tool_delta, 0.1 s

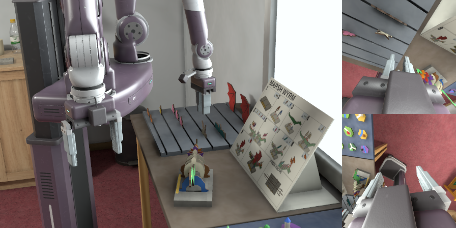R -181 431 931, 0 100 0, -85 0 -53, 94. L 94 587 1604, 0 100 -1, 45 -1 -90, 26. Base. Camera 719, -1 35 94, 100 4 0

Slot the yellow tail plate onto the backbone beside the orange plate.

R500500500500500500500 L524451500501501480500 B500500500
